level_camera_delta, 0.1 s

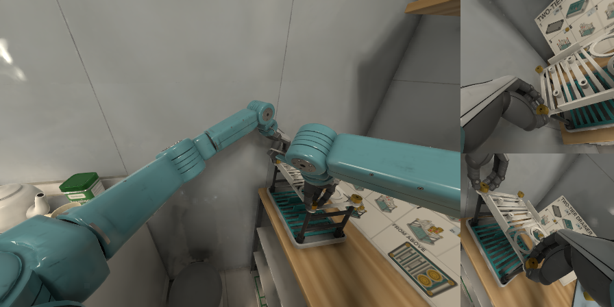R 225 319 297, 0 100 0, 88 0 47, 22, tips 14 28 124, 25 65 125, 6 65 125. L 190 318 525, -1 100 0, -86 0 -52, 22, tips 16 -28 124, 24 -66 125, 6 -65 125. Base. Head 34 29. Camera 507, 0 49 87, 100 0 0

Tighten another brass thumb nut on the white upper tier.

R500500500500458500509t501495500i500505500m500505500 L501501500500459500511t499506500i500495500m500494500 B500500500
